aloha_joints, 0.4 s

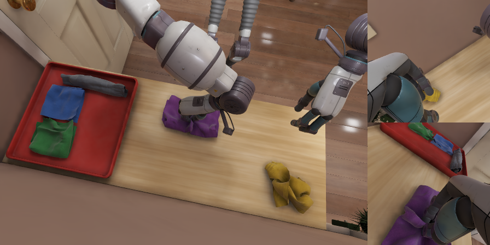R joints 119 29 -108 94 76 -107 160, 728 -162 21, -1 0 -100, -8 -100 0, 0, tips 22 48 154, 31 65 155, 8 62 155. L joints 144 53 -119 120 57 -52 75, 728 159 194, 8 -8 -99, -99 14 -10, 32, tips 21 -32 153, 30 -84 154, 6 -84 155. Torso joints 401. Base. Camera 980 -177 765, -29 -1 -96, -14 99 3
[2.517, 0.929, -2.084, 2.101, 0.992, -0.909, 1.303, 0.26, 0.021, -0.032, 0.153, 0.030, -0.084, 0.154, 0.006, -0.084, 0.155, 2.081, 0.502, -1.889, 1.642, 1.331, -1.860, 2.799, 0.00, 0.022, 0.048, 0.154, 0.031, 0.065, 0.155, 0.008, 0.062, 0.155, 0.401, 0.000, 0.000, 0.000]

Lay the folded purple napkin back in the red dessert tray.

[2.518, 0.929, -2.084, 2.102, 0.992, -0.910, 1.302, 0.27, 0.021, -0.033, 0.153, 0.030, -0.084, 0.154, 0.006, -0.084, 0.155, 2.187, 0.491, -1.968, 1.665, 1.420, -1.824, 2.806, 0.00, 0.026, 0.083, 0.137, 0.029, 0.043, 0.144, 0.007, 0.048, 0.147, 0.400, 0.000, 0.000, 0.000]
